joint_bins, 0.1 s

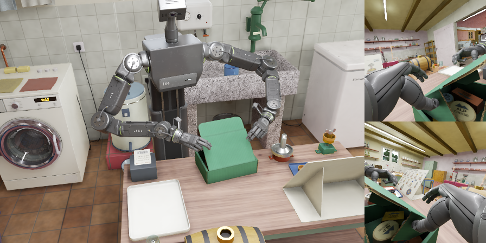R joints 25 41 -56 117 26 -23 55, 452 8 155, 10 71 -70, 85 30 43, 52, tips 15 7 104, 20 70 106, 5 71 105, -8 34 55, -18 33 50. L joints 18 71 -44 103 153 -28 -61, 460 222 155, 4 -71 -70, -81 38 -44, 51, tips 16 -7 104, 20 -71 105, 6 -71 105, -8 -34 56, -17 -33 50. Torso joints 782. Base. Camera 1541 -433 1004, -81 26 -52, 32 95 -4

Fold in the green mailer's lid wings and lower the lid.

147 132 108 123 146 134 119 116 127 129 129 128 128 128 128 128 128 128 128 128 128 128 128 132 125 126 122 118 118 133 116 127 127 129 128 128 128 128 128 128 128 128 128 128 128 128 128 128 128 128
